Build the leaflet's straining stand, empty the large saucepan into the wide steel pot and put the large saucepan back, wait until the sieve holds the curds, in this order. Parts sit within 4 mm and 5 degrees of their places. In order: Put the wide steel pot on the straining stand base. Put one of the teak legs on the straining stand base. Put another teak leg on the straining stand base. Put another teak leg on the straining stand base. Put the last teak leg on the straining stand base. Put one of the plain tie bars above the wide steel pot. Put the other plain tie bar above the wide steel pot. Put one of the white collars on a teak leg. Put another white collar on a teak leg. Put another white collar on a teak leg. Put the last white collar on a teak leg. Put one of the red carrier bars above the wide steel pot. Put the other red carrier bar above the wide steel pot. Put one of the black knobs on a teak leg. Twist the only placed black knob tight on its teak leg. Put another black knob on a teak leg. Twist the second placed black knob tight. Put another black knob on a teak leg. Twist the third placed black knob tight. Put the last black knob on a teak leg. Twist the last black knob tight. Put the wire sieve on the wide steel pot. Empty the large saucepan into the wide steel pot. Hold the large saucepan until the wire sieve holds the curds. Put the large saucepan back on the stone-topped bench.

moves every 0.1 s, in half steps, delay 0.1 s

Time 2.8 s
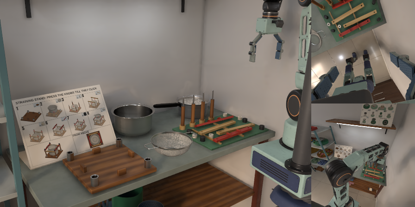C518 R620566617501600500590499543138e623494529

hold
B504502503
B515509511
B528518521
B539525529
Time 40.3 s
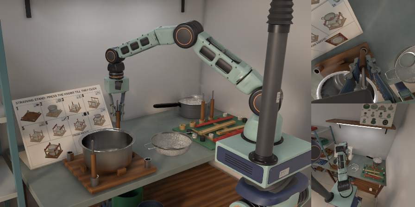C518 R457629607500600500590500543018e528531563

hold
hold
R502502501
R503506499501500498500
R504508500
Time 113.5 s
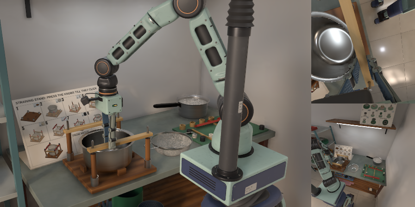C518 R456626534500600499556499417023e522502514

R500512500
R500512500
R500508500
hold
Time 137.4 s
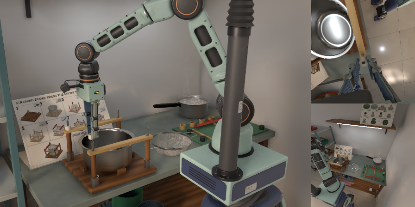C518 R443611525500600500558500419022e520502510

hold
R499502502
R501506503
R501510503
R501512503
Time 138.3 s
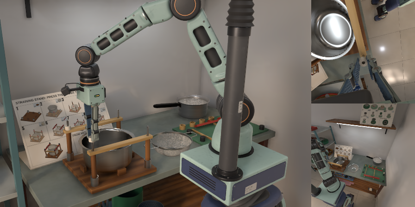C518 R443614525500600500559500419022e519503511

R500512500
R500510500
R500510500
R500510500
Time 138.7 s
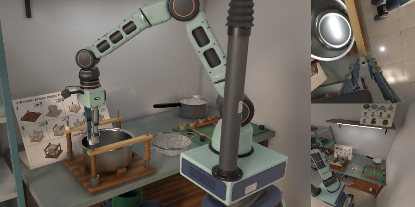C518 R443617525500600500559500419022e518504511

R500510500
R500510500
R500510500
R500510500
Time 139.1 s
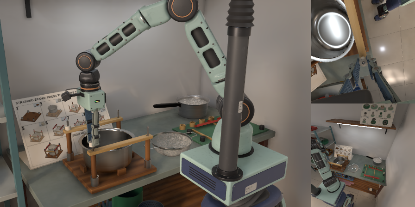C518 R443619525500600500559500419022e517504511

R500512500
R500512500
R500512500
R500510500
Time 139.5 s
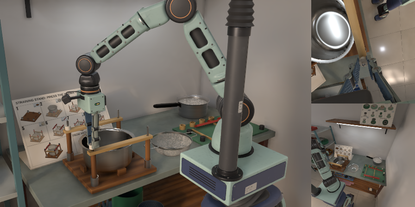C518 R443622525500600500559500419022e516505511

R500510500
R500510500
R500508500
R500504500
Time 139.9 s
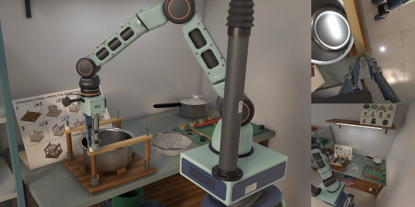C518 R443624525500600500559500419022e515505511

hold
hold
R500500500
hold
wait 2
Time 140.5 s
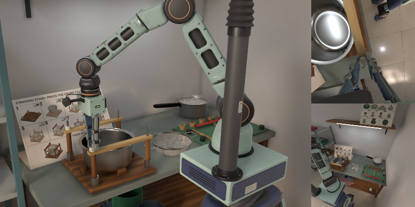C518 R443624525500600500559500419021e515505511

R498500499500500500516
hold
R500500500
hold
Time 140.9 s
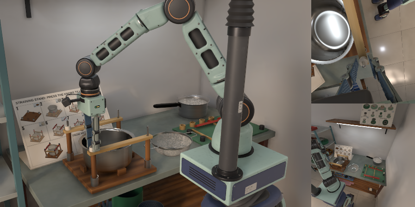C518 R443624525500600500559500419038e515505511

hold
hold
R500486500
R500470500
R500450500
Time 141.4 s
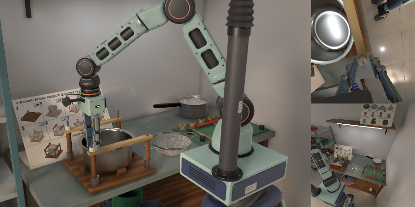C518 R443623525500600500559500419037e516505511

R502440501
R500448500
R500462500501500498500
R500482500
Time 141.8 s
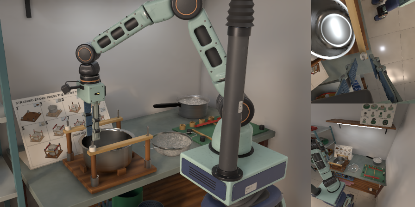C518 R443612525500600500558500419037e520502511

R500494500
hold
hold
B500499500
B500496500
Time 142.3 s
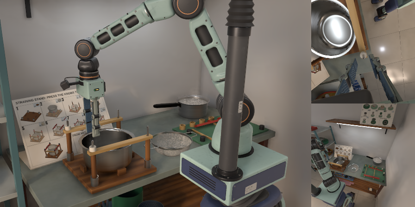C518 R443609525501600501558500419037e521502510

B500491500
B500485500
B501480500
B501476500
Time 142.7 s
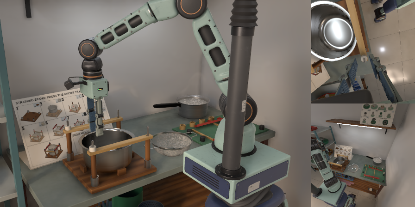C518 R446609528501600501558500419037e524502512

B501473500
B500470500
B500467500
B501465500
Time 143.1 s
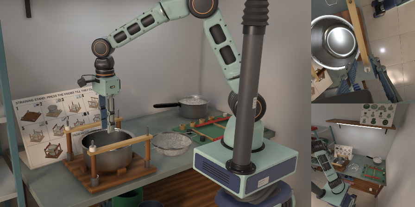C518 R456609535501600501558500419037e533502519

B501464500
B501462500
B501462499
B501463499
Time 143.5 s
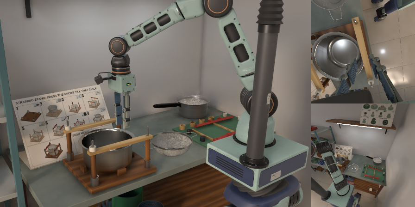C518 R469609545501600501558500419037e546502528

B500465500
B500467500
B501469500
B501472500
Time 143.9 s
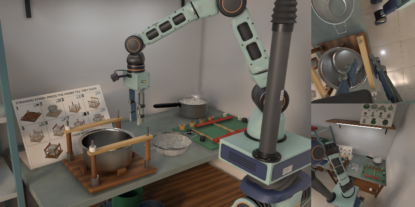C518 R482609553500600501558500419037e558502537

B501476500
B500480500
B500484500
B500489500
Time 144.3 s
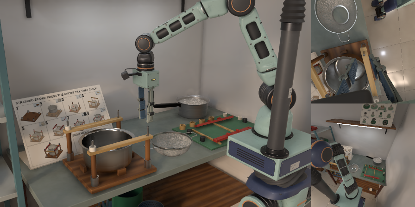C518 R490609559500600501558500419037e567502544

B500494500
hold
hold
hold
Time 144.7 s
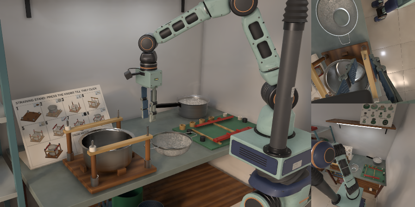C518 R492609561500600501558500419037e570502545

hold
hold
R511504514500496500500
R521508530500494500500
R535512551500490500500
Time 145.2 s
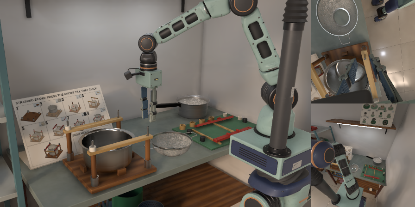C518 R492610561501600501559500419037e570502546

R546516565500486500500
R555520578500482500500
R560524586500480500500
R561524588500480500500
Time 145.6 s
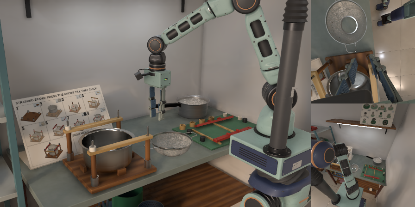C518 R502613575500600501567500426037e574500550

R561522588500480500500
R561522588500480500500
R561524588500480500500
R561524588503480499500
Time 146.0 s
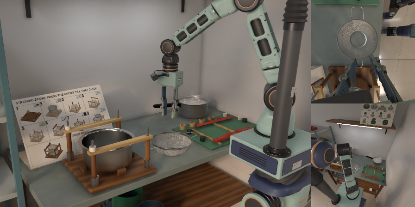C518 R515618594500600500578500437037e578499556

R563524589503480499500
R561522588500480500500
R561522588500480500500
R560522590503480499500
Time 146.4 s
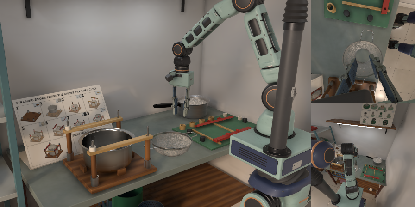C518 R529623613500600500586500449037e579500563

R563524589503480499500
R561524588500480500500
R561524588500480500500
R561524588503480499500
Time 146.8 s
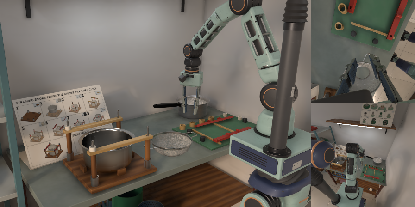C518 R543628632500600500593500463037e580503573

R562522586503482499500
R561522588502482501500
R561522588500480500500
R559522587501480498500
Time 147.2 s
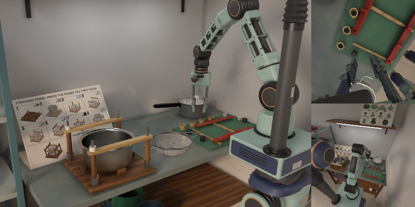C518 R557633651500600500597500476037e582509586

R561524588503480499500
R562524586502480501500
R564524587502480501500
R561522588502480501500
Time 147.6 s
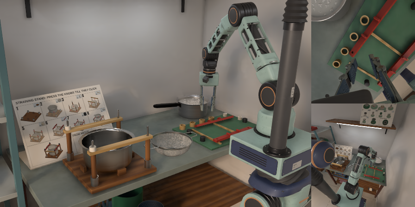C518 R570638670500600499600500491037e586517600

R559522587503480499500
R561524588503480499500
R561524588500480500500
R561524588500480500500
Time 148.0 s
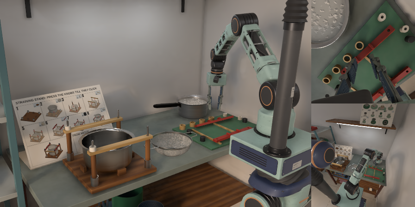C518 R584643688500600500600500507037e592529613

R560522586503482499500
R555520578503482499500
R546518570502484501500
R534514553502488501500
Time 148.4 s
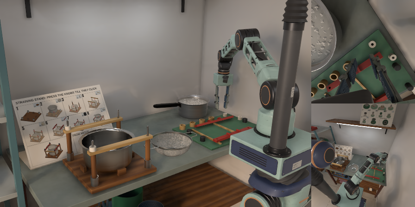C518 R597648706500600499598500521037e600546625

R524510537503492499500
R511504519
R504500506
R501498503502500501500
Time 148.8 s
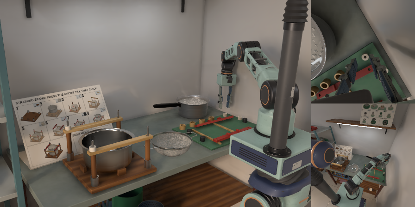C518 R603651715500600499596500527037e604558630

hold
hold
R504514496
R508528493
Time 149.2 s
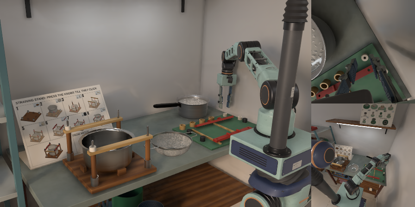C518 R603651715500600500596500527037e604558630

R508540493
R504542496
R501538498
R500528500
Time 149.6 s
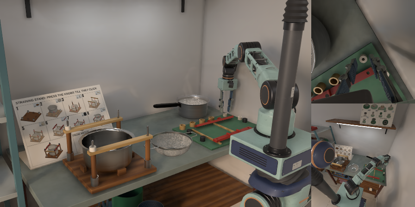C518 R604658713500600500596500527037e605559630

R500514500
R500504500
hold
R500500500498500499462
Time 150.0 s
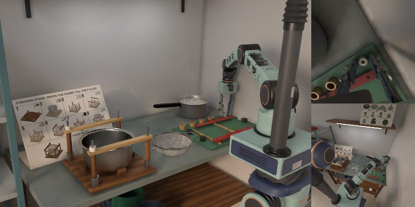C518 R604662713500600500596500527037e605562631

hold
hold
hold
hold
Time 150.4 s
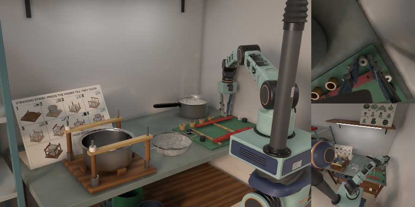C518 R604662713500600499596500527023e605562631

hold
hold
hold
R498484499
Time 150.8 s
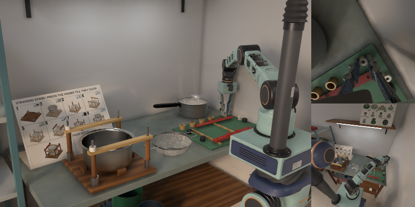C518 R604662713500600499596500527022e605562631

R495468493
R480456472
R463456448
R449458428
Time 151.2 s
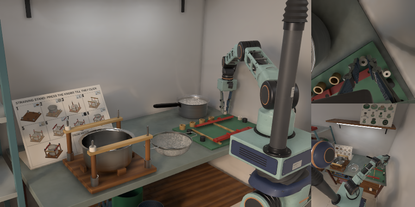C518 R603657711500600500596500527022e603555629

R443464416
R442470414498502499500
R442474414
R441474413
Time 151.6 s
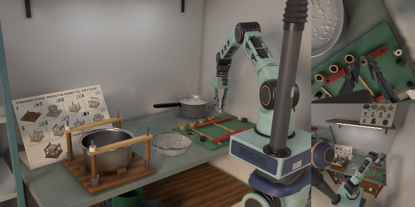C518 R590648694500600501596500527022e597534618

R441474413
R440474414
R440474414
R441474413
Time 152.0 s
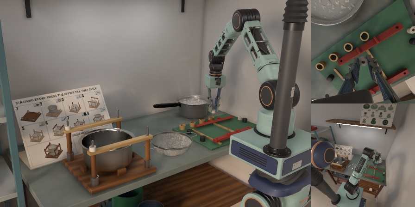C518 R577643676500600500596500527022e591521606

R440474414
R440474414
R438474414
R440474414
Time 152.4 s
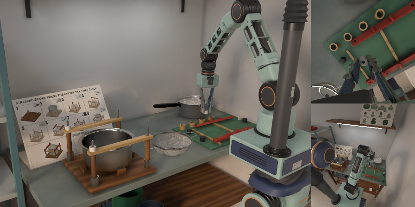C518 R564637657500600500596500527022e586511593

R441474413
R441474413
R438474414
R438474414
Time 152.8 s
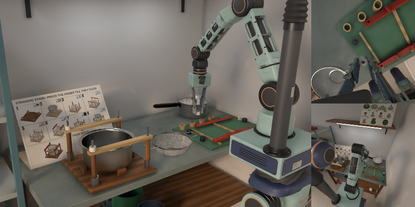C518 R551631639501600500596499527022e584505580

R440474414
R440474414
R441474415
R440474414
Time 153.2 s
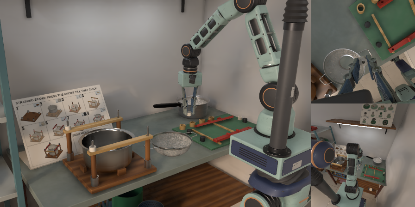C518 R537626620501600500596499527022e583501569

R441474413
R440474414
R440474414
R440474414
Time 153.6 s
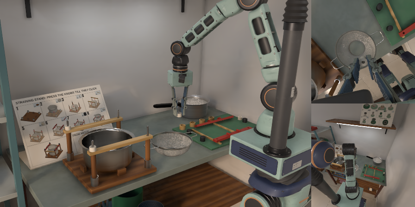C518 R524620601501600500596499527022e583499562

R440474414
R440474414
R440474414
R441476413
